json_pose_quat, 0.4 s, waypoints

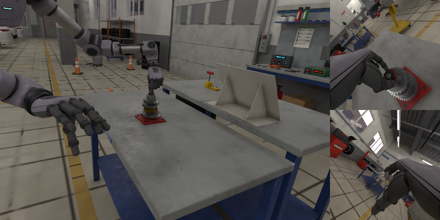R 536 -239 259, 66 -27 -70, 68 -19 71, 96, tips 15 -12 123, 26 105 124, 5 106 125, -16 106 122, -40 102 103. L 482 516 169, 0 1 -100, -49 87 0, 19, tips 22 -22 125, 22 -67 126, 5 -45 63, -12 -43 56, -28 -41 51. Base. Camera 768 -604 484, -17 92 -34, 98 20 7
{"right": {"position": [0.536, -0.239, 0.259], "rotation": [0.329, 0.746, 0.543, 0.200], "gripper": 0.096, "thumb": [0.015, -0.012, 0.123], "index": [0.026, 0.105, 0.124], "middle": [0.005, 0.106, 0.125], "ring": [-0.016, 0.106, 0.122], "little": [-0.040, 0.102, 0.103]}, "left": {"position": [0.482, 0.516, 0.169], "rotation": [0.003, -0.251, 0.968, 0.003], "gripper": 0.019, "thumb": [0.022, -0.022, 0.125], "index": [0.022, -0.067, 0.126], "middle": [0.005, -0.045, 0.063], "ring": [-0.012, -0.043, 0.056], "little": [-0.028, -0.041, 0.051]}, "base": [0.000, 0.000, 0.000]}

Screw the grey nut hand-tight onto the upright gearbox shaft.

{"right": {"position": [0.537, -0.239, 0.259]}, "left": {"position": [0.482, 0.516, 0.180], "rotation": [0.003, -0.248, 0.969, 0.003], "gripper": 0.027, "thumb": [0.018, -0.015, 0.124], "index": [0.023, -0.076, 0.125], "middle": [0.005, -0.044, 0.068], "ring": [-0.012, -0.042, 0.060], "little": [-0.028, -0.040, 0.054]}}
